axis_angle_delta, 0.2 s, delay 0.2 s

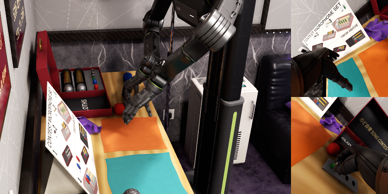R 308 -124 50, 0 0 -100, 98 -18 0, 10, tips 13 28 105, 20 50 106, 5 50 105, -9 34 56, -18 33 50. L 415 226 177, 0 0 -100, -100 0 0, 81, tips 13 10 103, 18 -89 104, 3 -90 105, -11 -90 102, -24 -88 86. Base. Camera 883 1353 911, -35 -81 -47, -92 39 3

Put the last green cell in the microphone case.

right rotation: 1.00 0.09 -0.03 0.1; gripper: 0.0; thumb: 0.1 1.2 -0.4; index: -0.1 -0.7 -0.2; middle: 0.0 -0.6 -0.3; ring: 0.0 0.0 -0.2; little: 0.0 0.0 -0.1
left position: 0.0 0.0 0.0
